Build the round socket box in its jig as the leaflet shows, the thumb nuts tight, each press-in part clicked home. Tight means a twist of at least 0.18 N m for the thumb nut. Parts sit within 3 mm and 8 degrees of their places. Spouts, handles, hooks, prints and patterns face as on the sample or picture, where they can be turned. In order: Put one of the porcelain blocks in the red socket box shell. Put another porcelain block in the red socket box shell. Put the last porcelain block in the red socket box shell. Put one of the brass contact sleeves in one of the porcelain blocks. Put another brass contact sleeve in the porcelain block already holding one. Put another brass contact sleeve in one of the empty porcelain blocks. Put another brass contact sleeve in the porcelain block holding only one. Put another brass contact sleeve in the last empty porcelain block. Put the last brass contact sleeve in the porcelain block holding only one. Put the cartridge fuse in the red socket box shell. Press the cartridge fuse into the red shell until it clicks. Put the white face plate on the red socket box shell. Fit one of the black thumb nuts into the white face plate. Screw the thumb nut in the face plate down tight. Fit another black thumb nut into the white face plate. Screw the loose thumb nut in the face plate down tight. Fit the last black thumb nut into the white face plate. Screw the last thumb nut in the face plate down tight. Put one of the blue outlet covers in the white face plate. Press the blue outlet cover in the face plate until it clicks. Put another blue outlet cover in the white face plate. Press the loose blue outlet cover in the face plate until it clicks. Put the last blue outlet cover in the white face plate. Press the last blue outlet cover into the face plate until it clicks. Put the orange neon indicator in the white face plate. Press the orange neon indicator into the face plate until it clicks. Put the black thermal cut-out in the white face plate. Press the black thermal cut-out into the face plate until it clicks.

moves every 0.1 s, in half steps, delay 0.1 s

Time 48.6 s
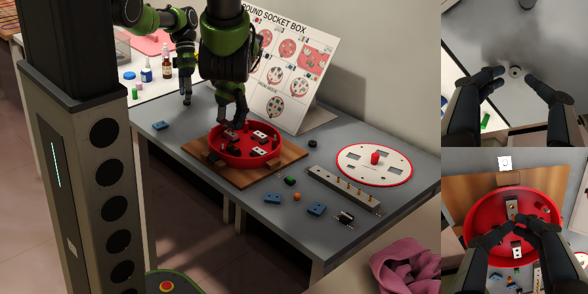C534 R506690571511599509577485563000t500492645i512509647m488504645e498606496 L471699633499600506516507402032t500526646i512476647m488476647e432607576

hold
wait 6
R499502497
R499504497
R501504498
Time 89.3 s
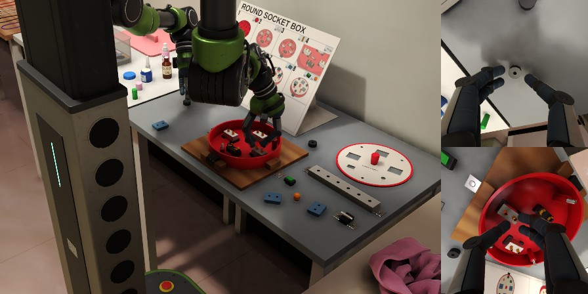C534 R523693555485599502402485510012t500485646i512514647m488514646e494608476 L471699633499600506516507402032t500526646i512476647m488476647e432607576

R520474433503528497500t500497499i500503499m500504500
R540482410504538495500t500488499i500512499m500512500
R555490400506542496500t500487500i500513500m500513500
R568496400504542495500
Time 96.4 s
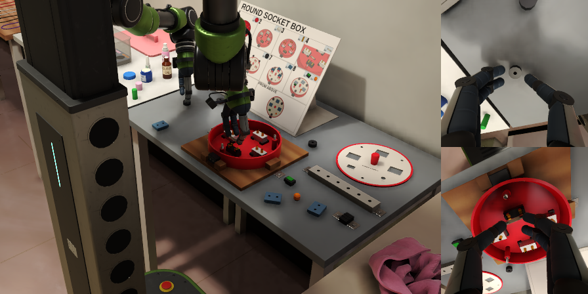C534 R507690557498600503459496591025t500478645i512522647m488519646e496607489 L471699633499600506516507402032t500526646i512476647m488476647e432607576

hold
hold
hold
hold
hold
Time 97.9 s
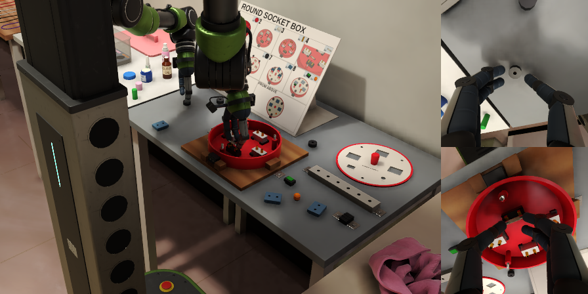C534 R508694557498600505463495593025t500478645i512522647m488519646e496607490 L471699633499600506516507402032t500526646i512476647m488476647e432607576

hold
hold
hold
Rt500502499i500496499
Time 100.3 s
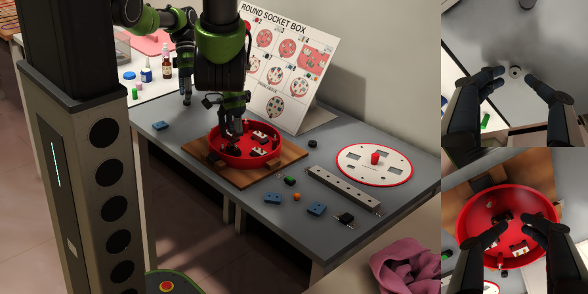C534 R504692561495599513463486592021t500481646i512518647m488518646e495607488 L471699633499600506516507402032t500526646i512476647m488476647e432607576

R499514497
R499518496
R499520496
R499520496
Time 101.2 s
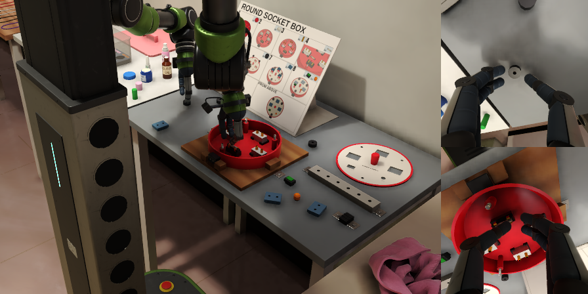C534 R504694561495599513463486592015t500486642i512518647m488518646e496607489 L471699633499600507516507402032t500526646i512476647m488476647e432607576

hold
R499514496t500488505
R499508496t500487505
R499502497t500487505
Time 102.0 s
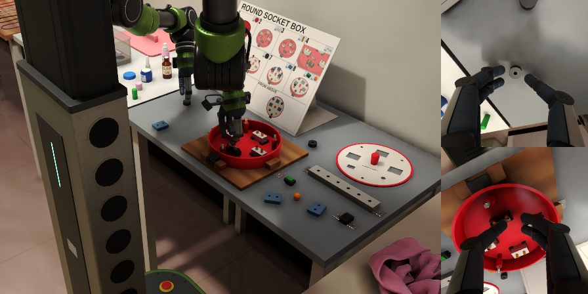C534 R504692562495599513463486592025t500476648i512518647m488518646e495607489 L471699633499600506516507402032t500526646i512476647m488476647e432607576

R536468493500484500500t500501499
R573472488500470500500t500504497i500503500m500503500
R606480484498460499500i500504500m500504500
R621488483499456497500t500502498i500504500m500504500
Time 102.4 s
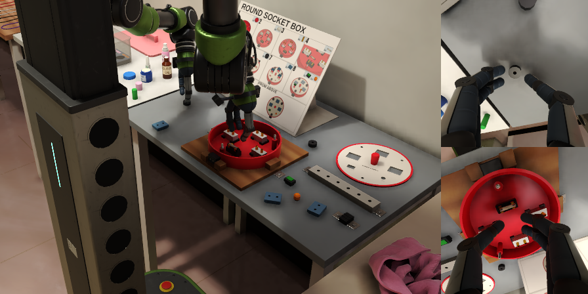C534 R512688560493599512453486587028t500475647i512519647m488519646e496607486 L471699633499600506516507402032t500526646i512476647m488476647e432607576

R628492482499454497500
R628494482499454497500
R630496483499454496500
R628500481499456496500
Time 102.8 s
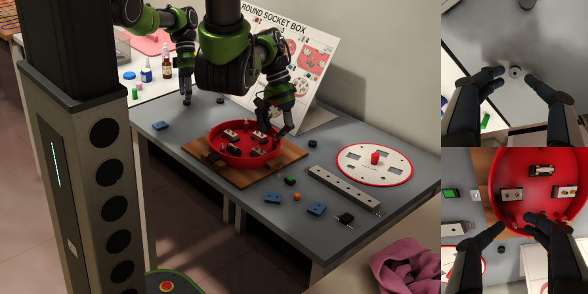C534 R535686557490599509430487570030t500476646i512522647m488522646e498607486 L471699633499600506516507402032t500526646i512476647m488476647e432607576

R628502481499456496500
R630500483499454496500
R630502483499454496500
R630504483499454496500
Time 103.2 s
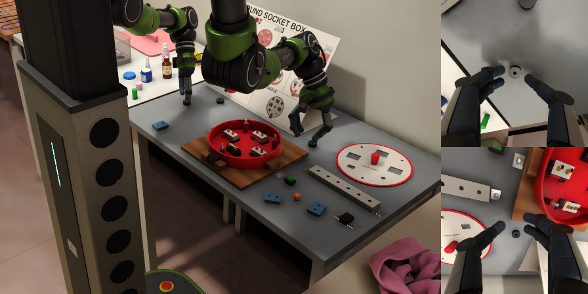C534 R558686554489599505413488548030t500476646i512523647m488523646e502607489 L471699633499600506516507402032t500526646i512476647m488476647e432607576

R630506483499456496500
R630506483501456496500
R630508483501454496500
R625510484501454498500
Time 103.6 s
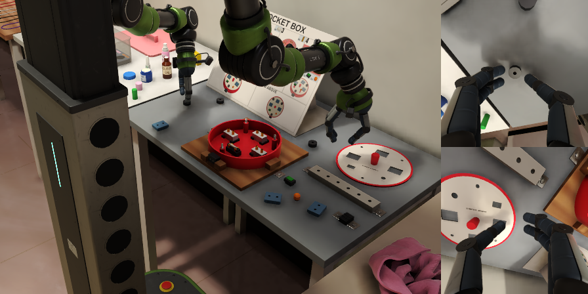C534 R582688551489599502403489522030t500476646i512523647m488523646e511605494 L471699633499600506516507402032t500526646i512476647m488476647e432607576

R612516486501454496500
R592518488501458496500
R556518491501472496500
R525510495
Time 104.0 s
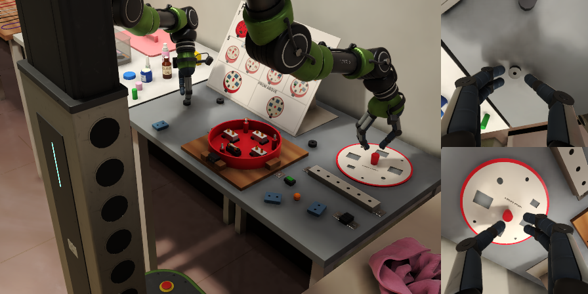C534 R601691548490599499401490495030t500476646i512523647m488523646e524600500 L471699633499600506516507402032t500526646i512476647m488476647e432607576

hold
R498500499
R496500499500500500500
hold
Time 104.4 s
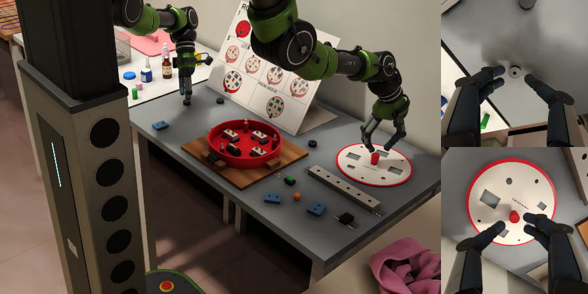C534 R603692548491600499401491492030t500476646i512523647m488523646e527599500 L471699633499600507516507402032t500526646i512476647m488476647e432607576

hold
hold
hold
R498514499
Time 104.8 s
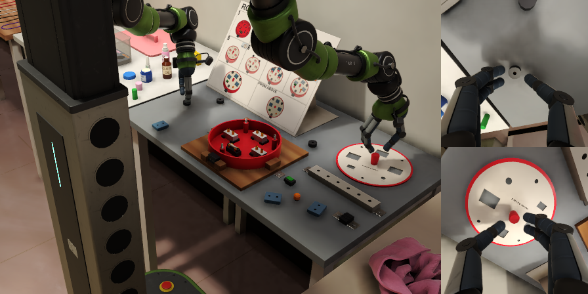C534 R603692548490600499401490492030t500476646i512523647m488523646e527599501 L471699633499600506516507402032t500526646i512476647m488476647e432607576

R497530501
R499542502
R500542500t500505500i500496500m500496500
R500530500i500495500m500495500
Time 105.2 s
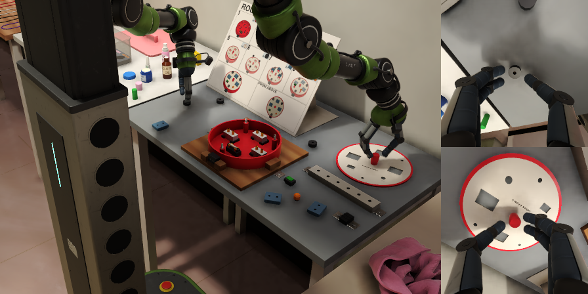C534 R603698548490600499401490492030t500476646i512523647m488523646e530598503 L471699633499600507516507402032t500526646i512476647m488476647e432607576

R499516497t500506500i500495500
R497506497t500506500i500495500m500495500
Rt500506500i500495500m500495500
Rt500506500i500495500m500495500
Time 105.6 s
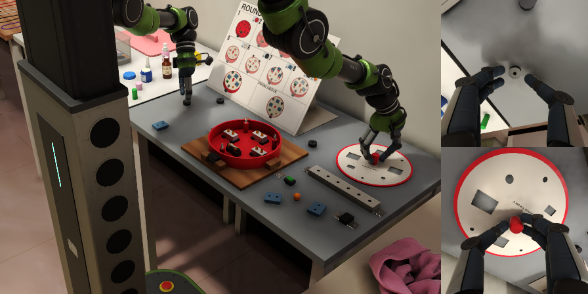C534 R603701548490600499401490492017t500483646i512517647m488517647e533595505 L471699633499600507516507402032t500526646i512476647m488476647e432607576

Rt500500499i500495500m500498500
Rt500504498i500498499m500498499
Rt500509496i500495497m500494497
Rt500514494i500492496m500491496
R498496499t500514494i500491496m500490496
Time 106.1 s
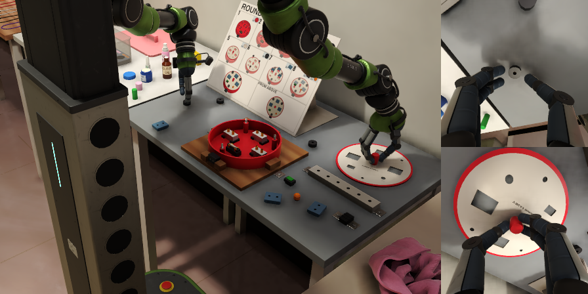C534 R603702548490600499401490492012t500486645i512514646m488515646e533595505 L471699633499600506516507402032t500526646i512476647m488476647e432607576

R498490499
R494482498t500512496
R477466501500504500500i500491497
R452452505500506500500
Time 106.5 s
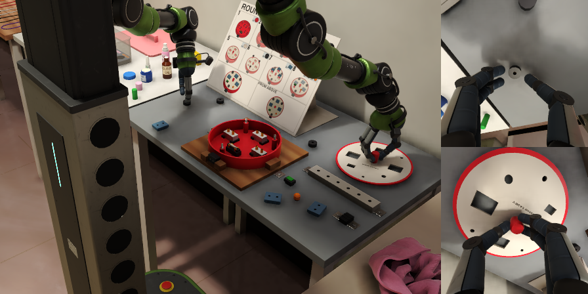C534 R603700548491600499401491492011t500486645i512514646m488515646e532596504 L471699633499600506516507402032t500526646i512476647m488476647e432607576

R420444512500508500500
R399446514500508500500
R386452516500510500500
R383458517500510500500
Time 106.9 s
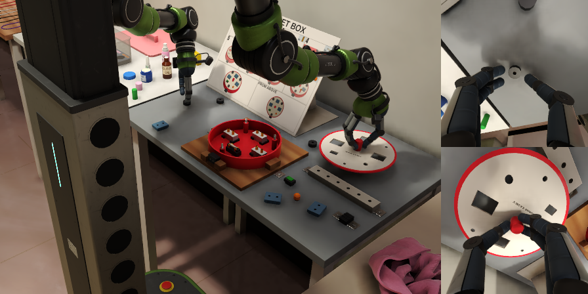C534 R588690551491600500400491497011t500487645i512514646m488515646e517603497 L471699633499600507516507402032t500526646i512476647m488476647e432607576

R383464519499510502500
R381470518499508502500
R381472518501508503500
R379476517501510503500
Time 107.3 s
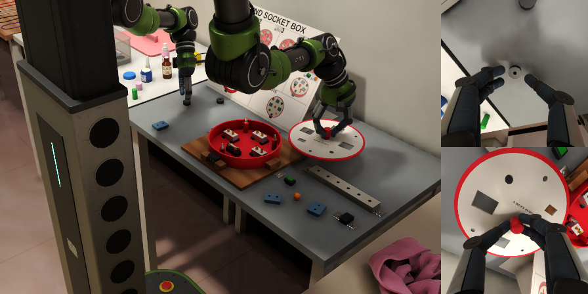C534 R567684554491600500400491503011t500487645i512514646m488515646e504607489 L471699633499600506516507402032t500526646i512476647m488476647e432607576

R379478517501510503500
R379480517499510502500
R378484519499508502500
R378488519499510502500
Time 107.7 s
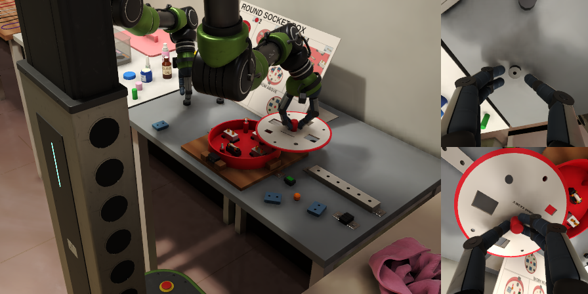C534 R545680558491600501401491509011t500487645i512514646m488515646e497608482 L471699633499600506516507402032t500526646i512476647m488476647e432607576

R376494519499510502500
R379500517501510503500
R396514515501508503500
R420526512501508503500
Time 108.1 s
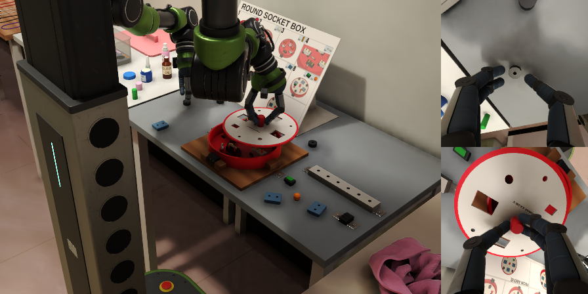C534 R523680562491600502402491515011t500487645i512514646m488515646e495608480 L471699633499600506516507402032t500526646i512476647m488476647e432607576

R451526507
R478516503
hold
R499502497
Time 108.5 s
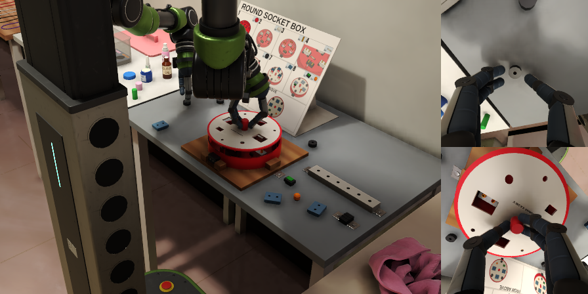C534 R515684563490599502402490518011t500487645i512514646m488515646e495608481 L471699633499600506516507402032t500526646i512476647m488476647e432607576

hold
hold
hold
R501498498
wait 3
R501500498499504497500
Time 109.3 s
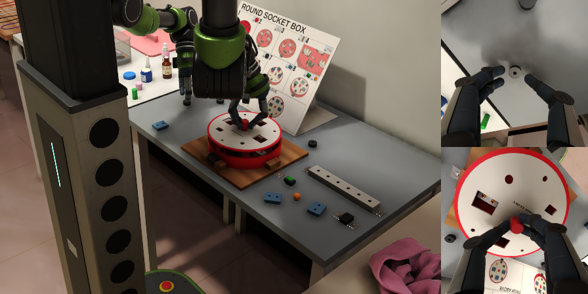C534 R515684563490599502402489518011t500487645i512514646m488515646e495608481 L471699633499600506516507402032t500526646i512476647m488476647e432607576

R501504496499506496500
R501506496
R501506498
R499510497
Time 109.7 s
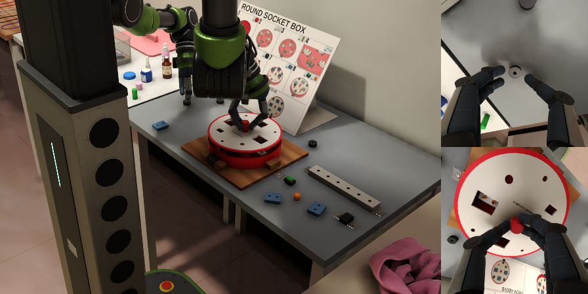C534 R515685563491600502402491520011t500487645i512514646m488515646e495608482 L471699633499600506516507402032t500526646i512476647m488476647e432607576

R499512497
hold
R500502500500500500500
hold
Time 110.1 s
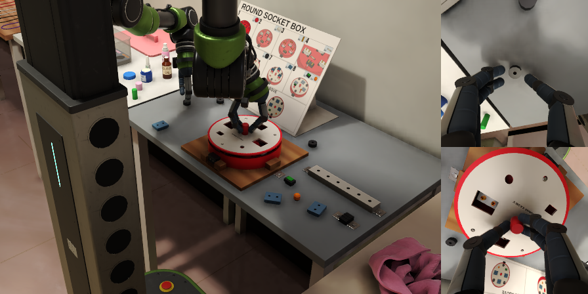C534 R515687563492600502402491520011t500487645i512514646m488515646e495608482 L471699633499600506516507402032t500526646i512476647m488476647e432607576

Ri500490496
hold
R499500497
R499504497t500510496i500491497m500491497 L499508497
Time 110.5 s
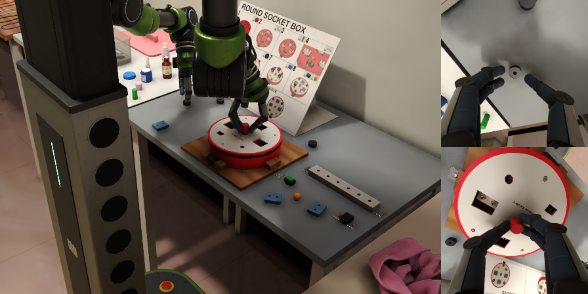C534 R515687563492600502402491520011t500486645i512514646m488515646e495608482 L471699633499600506516507402032t500526646i512476647m488476647e432607576

R499508497t500509496i500492497m500492497 L499516497
R501510498 L498522499
R501510498t500506498i500494498m500494498 L500522500t500496500i500505500m500505500
Rt500502499i500498499m500498499 L501518498t500495500i500506500
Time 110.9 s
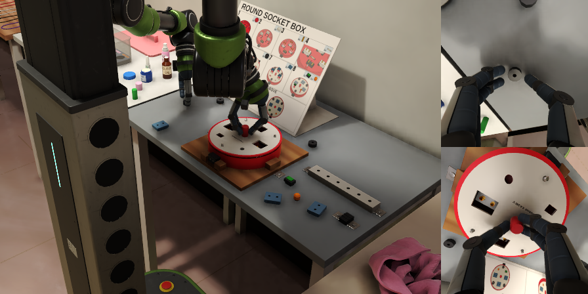C534 R515689563492600502402491520011t500486645i512514646m488515646e495608483 L471702633499600506516507402032t500525646i512476647m488476647e433607577

R499500497t500499500i500501500m500501500 L499512497501500498500t500495500i500506500m500505500
R499486497t500498500i500502500m500502500 Lt500495500i500506500m500505500
R501472496t500497500i500503500m500503500 L499500497t500495500i500506500m500505500
R510444495499494502500t500496500i500504500m500504500 Lt500495500i500506500m500505500
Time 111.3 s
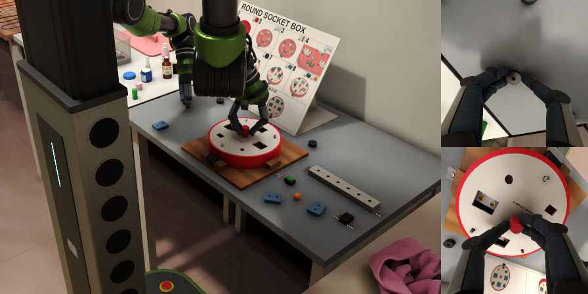C534 R515688563492600502402491520016t500484646i512516646m488517646e495608483 L471704633499600506516506402020t500520646i512483647m488482647e433606579

R526424492499488502500t500495500i500504500m500504500 Lt500500499i500501499m500502500
R556426489497484501500t500492500i500507500m500506500 Lt500496498i500504498m500503499
R584444487497482501500t500494500 Lt500493497i500506497m500505498
R607472488499482502500 Lt500490497i500508497m500507497
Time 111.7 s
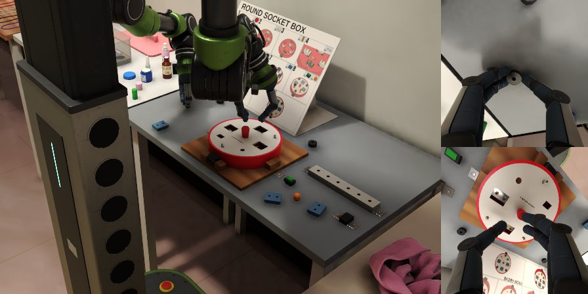C534 R521676562490600500401490513028t500477646i512522646m488522646e495608479 L471704633499600506516506402018t500519645i512484647m488483647e433606579

R614496491499482502500
R616516491500484500500
R616528493501484498500
R613538495501484496500
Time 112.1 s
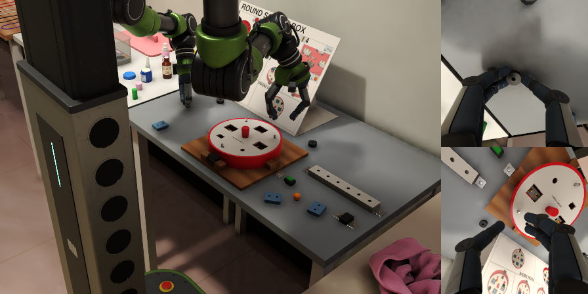C534 R542676560489599499401489502033t500475646i512524646m488524646e497608482 L471704633499600507516507402016t500518645i512485647m488484646e433606579

R611544496501484496500
R606550497502484494500
R600554497502484494500
R583552497502484494500
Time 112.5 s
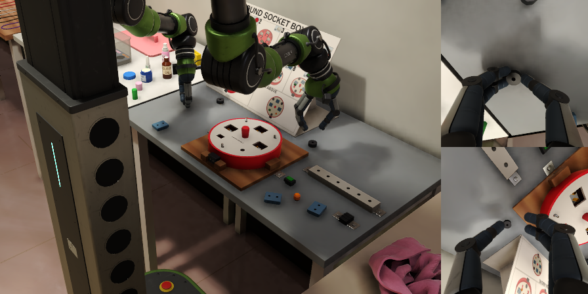C534 R562684560490600498401490492033t500475646i512524646m488524646e502607489 L471704633499600507516507402016t500518645i512485647m488484646e433606578

R564546498504486495500
R537530497503490497500
hold
R501502498501498498500
